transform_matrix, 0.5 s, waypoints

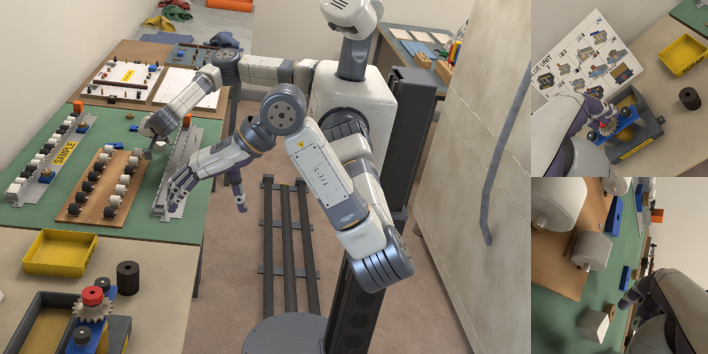R 569 -283 35, -32 -69 -65, 91 -42 0, 40, tips 15 9 124, 15 84 126, 6 44 74, -10 40 66, -21 39 59. L 352 516 311, 0 0 -100, -100 0 0, 96, tips 15 12 123, 21 -106 124, 4 -106 125, -13 -107 122, -28 -104 102. Base. Camera 311 1315 813, -6 -88 -48, -99 0 12
right matrix: 0.275 0.906 -0.322 0.569 0.583 -0.424 -0.693 -0.283 -0.764 0.003 -0.645 0.035; gripper: 0.040; thumb: 0.015 0.009 0.124; index: 0.015 0.084 0.126; middle: 0.006 0.044 0.074; ring: -0.010 0.040 0.066; little: -0.021 0.039 0.059
left matrix: -0.001 -1.000 0.000 0.352 -1.000 0.001 0.000 0.516 0.000 0.000 -1.000 0.311; gripper: 0.096; thumb: 0.015 0.012 0.123; index: 0.021 -0.106 0.124; middle: 0.004 -0.106 0.125; ring: -0.013 -0.107 0.122; little: -0.028 -0.104 0.102
base: 0.000 0.000 0.000

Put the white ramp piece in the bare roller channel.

right matrix: 0.274 0.907 -0.321 0.571 0.585 -0.422 -0.693 -0.282 -0.764 0.002 -0.645 0.011; gripper: 0.028; thumb: 0.015 0.017 0.124; index: 0.015 0.076 0.126; middle: 0.006 0.044 0.073; ring: -0.010 0.041 0.066
base: 0.000 -0.001 0.000
